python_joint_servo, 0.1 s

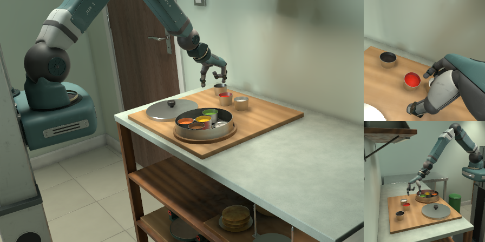R joints -17 43 101 -4 29, 657 211 130, 3 31 -95, 100 -10 -1, 45, tips 15 6 125, 15 88 126, 6 44 74. Torso joints 730. Camera -67 -1126 606, 37 85 -38, 90 -43 -10
arm.servo_j([-0.293, 0.746, 1.760, -0.068, 0.499])
arm.gripper.move(0.045)
arm.move_thumb(0.015, 0.006, 0.125)
arm.move_index(0.015, 0.088, 0.126)
arm.move_middle(0.006, 0.044, 0.074)
torso.move(0.730)

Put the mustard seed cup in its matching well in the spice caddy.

arm.servo_j([-0.349, 0.855, 1.525, 0.077, 0.379])
arm.move_thumb(0.015, 0.005, 0.125)
